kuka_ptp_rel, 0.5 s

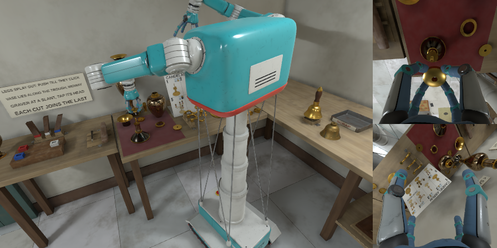R joints 89 39 -46 105 85 -104 95, 444 -73 545, 31 16 -94, 93 -26 26, 126, tips 0 -73 123, 72 0 123, 0 72 123, -72 0 123. L joints 60 56 -73 88 -101 74 -19, 489 308 206, 2 0 -100, 44 -90 1, 37, tips 0 24 121, 25 0 122, 0 -26 122, -25 0 122. Torso joints 598. Base. Camera -555 665 735, 70 -47 -53, -60 -80 -9

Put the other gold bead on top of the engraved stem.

L: PTP_REL {A1 0.43, A2 -0.61, A3 0.16, A4 -2.80, A5 1.16, A6 0.65, A7 -2.81}
L: GRIP(21.9)
